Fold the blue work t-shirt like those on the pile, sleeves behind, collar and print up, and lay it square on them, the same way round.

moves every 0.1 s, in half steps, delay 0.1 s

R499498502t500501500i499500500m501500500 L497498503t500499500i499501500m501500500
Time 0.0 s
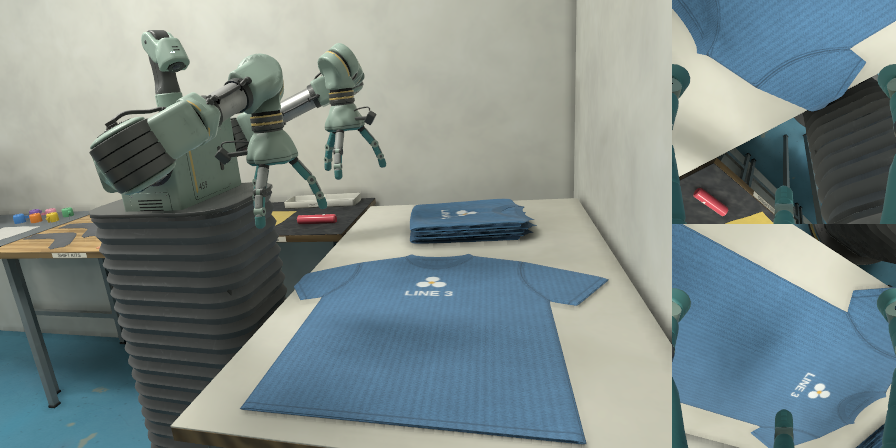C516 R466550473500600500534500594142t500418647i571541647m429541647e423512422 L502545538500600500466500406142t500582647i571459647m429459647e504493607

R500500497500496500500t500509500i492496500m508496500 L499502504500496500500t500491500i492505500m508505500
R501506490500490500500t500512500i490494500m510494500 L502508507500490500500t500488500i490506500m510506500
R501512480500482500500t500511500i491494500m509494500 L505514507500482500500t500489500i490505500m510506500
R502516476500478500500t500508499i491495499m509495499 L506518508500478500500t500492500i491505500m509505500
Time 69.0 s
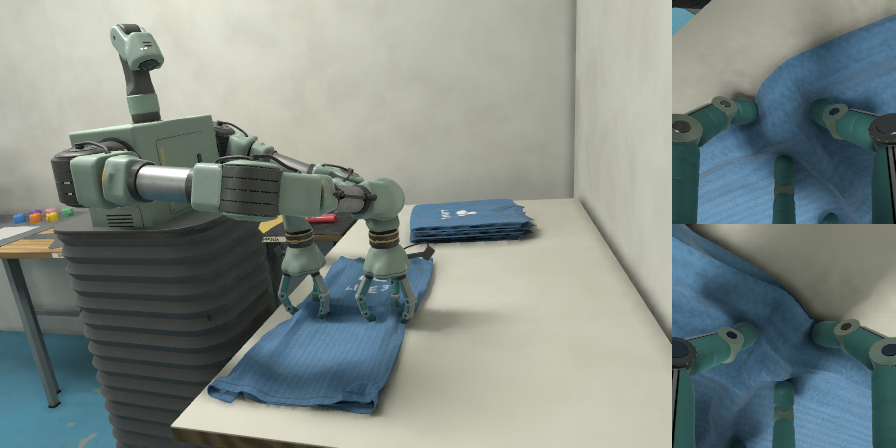C516 R514612475500600500465500406054t500469647i528517646m465520646e461532433 L471612491501600500535500593050t500530647i526485647m467481647e496561555

Rt500505500i496497500 Lt500494500i495503500
Rt500505500i496497500 Lt500494500i495503500
Rt500505500i496497500 Lt500494500i495503500
Rt500505500i496497500 Lt500494500i495503500
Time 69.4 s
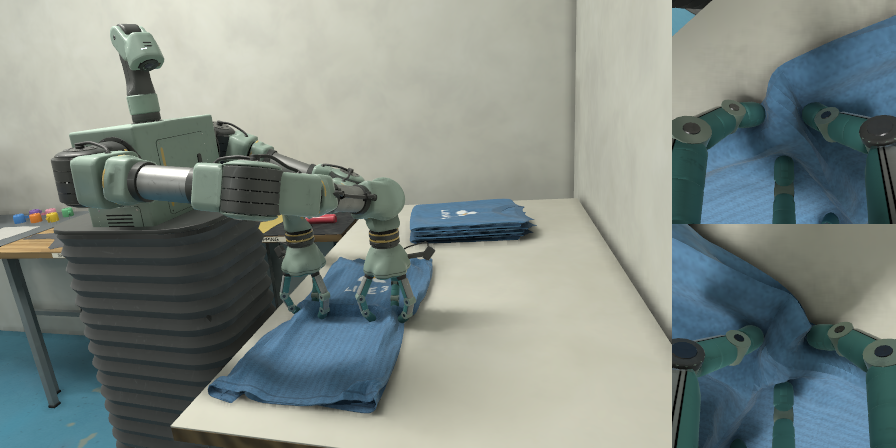C516 R514612475500600500465500406047t500474647i524514646m464520647e461532433 L471612491500600500536500593042t500524647i521488647m466481647e496561555

Rt500505500i496497500 Lt500494500i495503500
Rt500505500i496497500 Lt500494500i495503500
Rt500505500i496497500 Lt500494499i495503499
Rt500505500i496497500 Lt500494499i494504499
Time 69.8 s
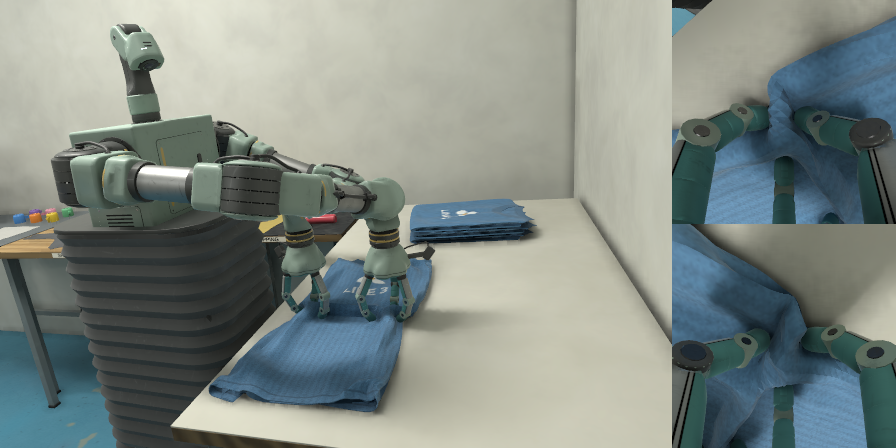C516 R514612475500600500465500406040t500480647i520512647m464520647e461532433 L471612491500600500535500593034t500517647i516490647m466481647e496561555

Rt500505500i496497500 Lt500495500i494504499
Rt500505500i496497500 Lt500495500
Rt500505500i496497500 Lt500501500i495504499
Rt500505500i496497500 Li495504499
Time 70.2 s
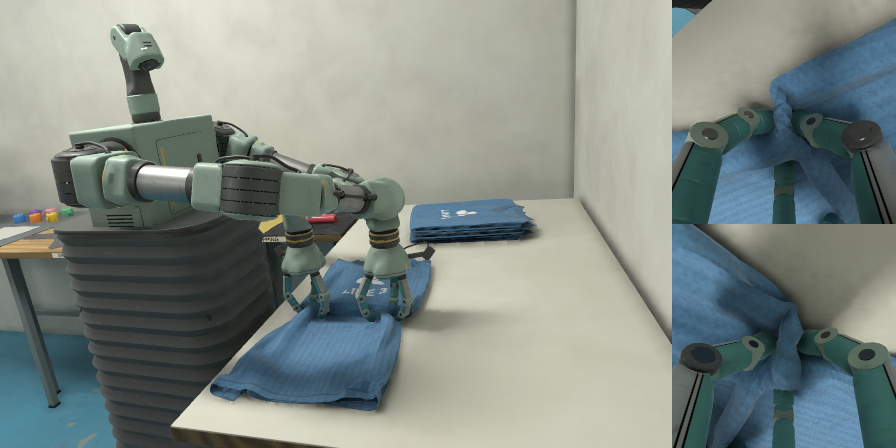C516 R514612475500600500465500406034t500485647i516509647m464520647e461532433 L471612491500600500535500593028t500513647i512492647m466481647e496561555

Rt500505500i495497500 Lt500501500i495504499
Rt500506500i495497500 Li494504499
Rt500504500i495497500m501500500 Li494505499
Rt500500499i494496499 Li498503499m501500500
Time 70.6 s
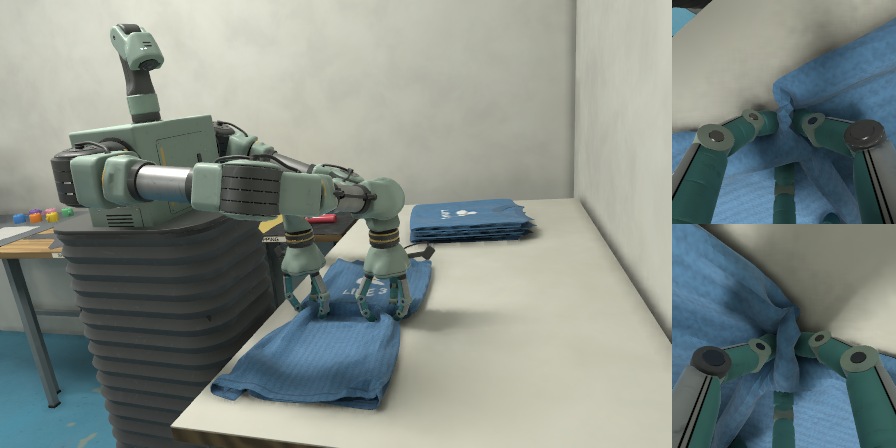C516 R514612475500600500465500406028t500490648i512508648m464520647e461532433 L471612491500600500536500593027t500514647i509494648m466481646e496561555

Rt500507496i492494495m508496498 Lt500490495i486509490m514507496
Rt500517491i481488487m521488494 Lt500481490i476515481m526514491
Rt500525485i473483477m531483487 Lt500476485i470519473m532518485
Rt500525485i472481476m529484487 Lm526514487
